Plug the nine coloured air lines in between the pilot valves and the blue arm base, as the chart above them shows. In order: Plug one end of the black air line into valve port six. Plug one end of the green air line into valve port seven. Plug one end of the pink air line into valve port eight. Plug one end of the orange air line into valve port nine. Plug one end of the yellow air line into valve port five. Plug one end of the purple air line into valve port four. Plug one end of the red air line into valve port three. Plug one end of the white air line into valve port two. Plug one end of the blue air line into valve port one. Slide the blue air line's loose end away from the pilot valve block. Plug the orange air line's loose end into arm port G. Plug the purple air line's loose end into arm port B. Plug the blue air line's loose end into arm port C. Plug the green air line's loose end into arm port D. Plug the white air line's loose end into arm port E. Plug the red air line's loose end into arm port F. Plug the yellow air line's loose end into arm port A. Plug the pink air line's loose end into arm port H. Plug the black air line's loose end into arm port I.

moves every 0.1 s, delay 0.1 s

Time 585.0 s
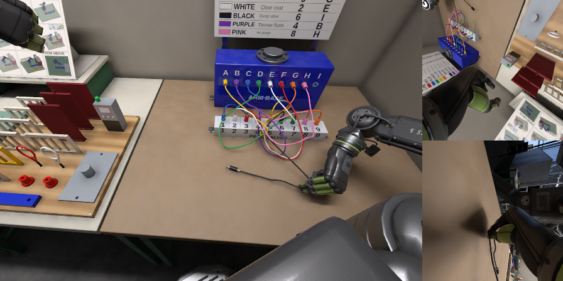C549 R567618316436576505493500400000t512542625i517550625m506545563r490543556l478541551e627552278 L402540363464559572416447502014t515474624i515432626m506457574r490460566l479461560e401505258 E474549

Rt503485499i497520501m500499508r500498506l501498505
Rt503483499i498516500m500500506l500499504
Rt501490500i499507500m500500502r500500502
Rm500500502r500500502l500500502
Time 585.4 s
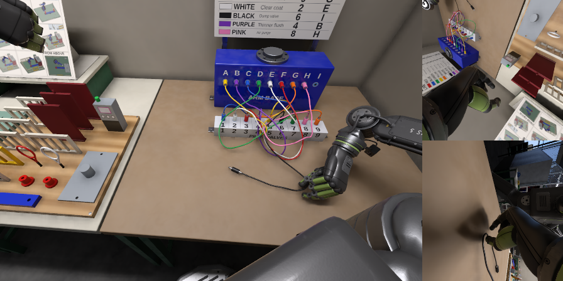C549 R567618316436577505493500400010t515530624i515566626m506544571r490541562l479539556e627552278 L402540363464559572416446502014t515474624i515432626m506457574r490460566l479461560e401505258 E474549

Rr500500502
R499496499r500500502l501500502
R498492499m500500501r500500502
R496484500l500500502
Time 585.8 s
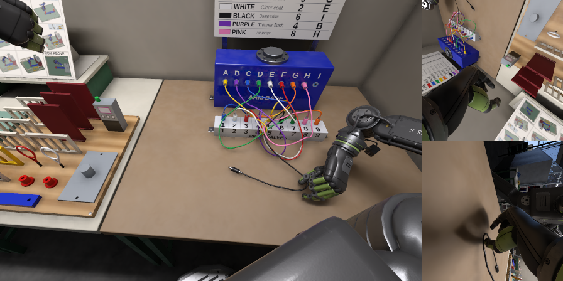C549 R567617316436577505493500400015t516526625i515567626m506544573r490541564l478539558e627552278 L402540363464559572416446502014t515474624i515432626m506457574r490460566l479461560e401505258 E474549

R492475500500500499500
R484470502499502497500
R473470505498505493500
R463472510498507489500
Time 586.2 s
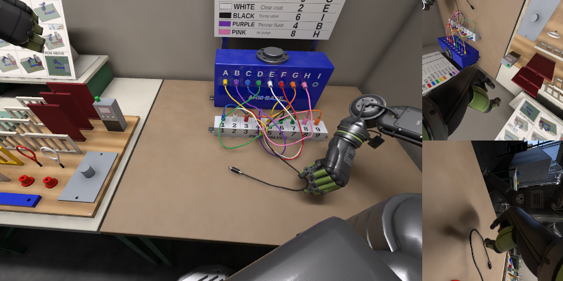C549 R563608317437578505492500400015t516526625i515567626m506544574r490541566l478539560e627552278 L402540363464559572416446502014t515474624i515432626m506457574r490460566l479461560e401505258 E474549

R454473513497509486500
R450480515497510485500
R449489516497510485500
R449501518497510486500
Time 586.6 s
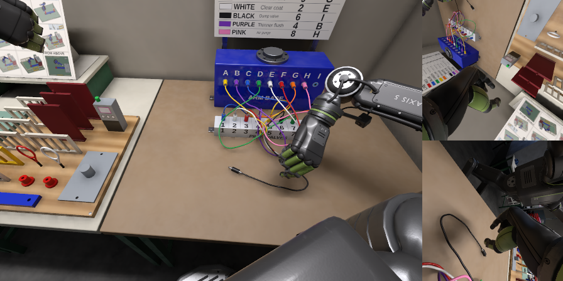C549 R546598322455589508480498402015t516526625i515567626m506544574r490541566l478539560e622550294 L402540363464559572416446502014t515474624i515432626m506457574r490460566l479461560e401505258 E474549

R450511520497510486500
R456519519498509488500e461495548 Le500500499
R467523515498507491500
R480522509499505494500
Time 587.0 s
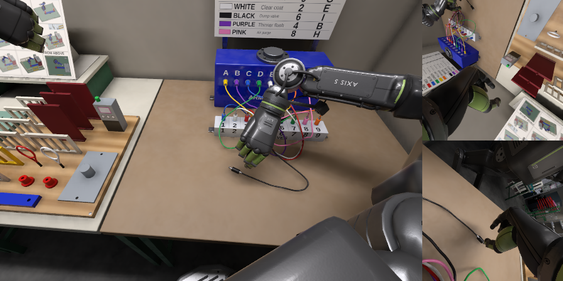C549 R526602330475597508467499406015t516526625i515567626m506544574r490541566l478539560e607548316 L402540363464559572416446502014t515474624i515432626m506457574r490460566l479461560e402505257 E474549

R492518503
R499511500
hold
hold
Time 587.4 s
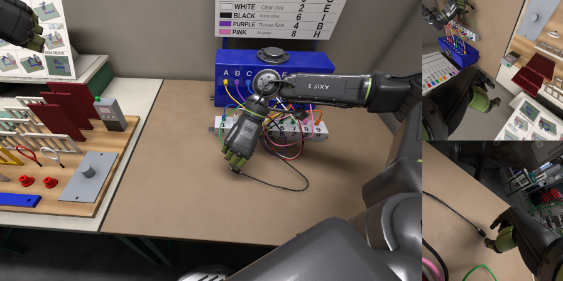C549 R521610333481598507462500407015t516526625i515567626m506544574r490541566l478539560e601549322 L402540363464559572416446502014t515474624i515432626m506457574r490460566l479461560e402505257 E474549

hold
hold
R501501498502501504500
R502503496504502508500
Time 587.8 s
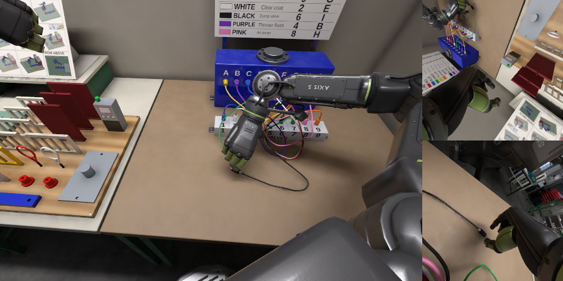C549 R521610333481598508462500407015t516526625i515567626m506544574r490541566l478539560e601549322 L402540363464559572416447502014t515474624i515432626m506457574r490460566l479461560e402505257 E474549

R504505495506503513500
R505506495508504516500
R505508495509505517500
R504508495508504518500
